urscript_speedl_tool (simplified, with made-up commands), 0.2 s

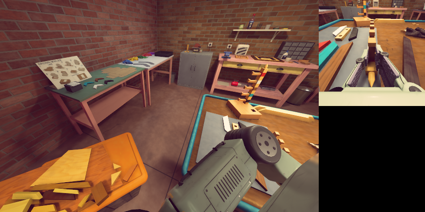R 578 515 185, 39 27 88, 91 0 -41, 16. Base. Head -29 36. Camera 577, 0 58 81, 100 0 0

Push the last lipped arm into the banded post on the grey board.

speedl(in_tool([0.027, 0.001, -0.008, 0.02, 0.09, 0.00]), a=5)
rq_move(255)
set_base([0.000, 0.000, 0.00])
set_head([0.00, 0.00])
